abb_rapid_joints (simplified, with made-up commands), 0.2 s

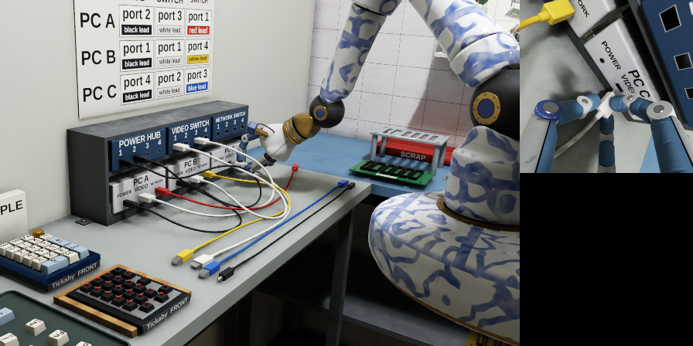R joints 29 43 10 121 -26 -34 63, 617 -129 42, 79 2 -62, 32 -87 38, 16, tips 0 -17 146, 11 6 143, -15 9 146. Torso joints 511. Base. Camera -35 862 383, 50 -82 -29, -84 -54 6
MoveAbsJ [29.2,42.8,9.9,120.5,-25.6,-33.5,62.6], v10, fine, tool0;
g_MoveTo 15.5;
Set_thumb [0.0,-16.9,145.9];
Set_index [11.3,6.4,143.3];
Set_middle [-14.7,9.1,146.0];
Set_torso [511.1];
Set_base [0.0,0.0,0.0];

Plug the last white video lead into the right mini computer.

MoveAbsJ [30.4,42.5,11.5,118.2,-29.4,-28.0,64.3], v50, fine, tool0;
g_MoveTo 1.8;
Set_thumb [-1.0,-4.1,139.6];
Set_index [11.0,6.0,143.0];
Set_middle [-2.8,-4.1,138.0];
